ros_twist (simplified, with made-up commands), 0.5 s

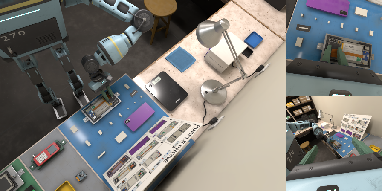R 376 -241 396, 29 92 -27, 95 -31 -2, 110. L 430 211 41, 56 14 -82, 24 -97 0, 21. Base. Camera 810 57 1027, -28 29 -91, 50 86 12

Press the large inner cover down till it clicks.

right_twist: {linear: {x: 0.000, y: 0.000, z: 0.000}, angular: {x: 0.00, y: 0.00, z: 0.00}}
right_gripper: {position: 0.110}
left_twist: {linear: {x: 0.001, y: 0.000, z: -0.020}, angular: {x: 0.00, y: 0.00, z: 0.00}}
left_gripper: {position: 0.021}
cmd_vel: {linear: {x: 0.000, y: 0.000}, angular: {z: 0.000}}
